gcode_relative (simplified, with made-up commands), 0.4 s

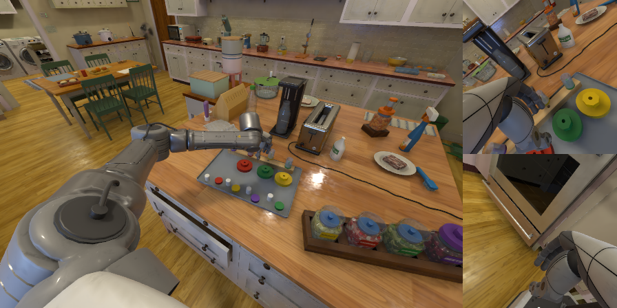R -19 -318 472, 0 0 -100, -93 -37 0, 30, tips 15 28 134, 25 74 135, 6 74 135, -11 74 131. L 742 304 1050, -1 0 -100, -100 6 1, 45, tips 14 -20 133, 25 -81 135, 7 -81 135, -11 -44 71. Base. Head 35 40. Camera 124 50 1600, 63 44 -65, 57 -82 0

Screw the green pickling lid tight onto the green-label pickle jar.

T1 G91 G1 X0.0 Y-0.3 Z-0.2 A0.0 B0.0 C0.0 S29.7
T2 G91 G1 X12.7 Y-14.7 Z-5.9 A0.0 B0.0 C1.6 S45.0
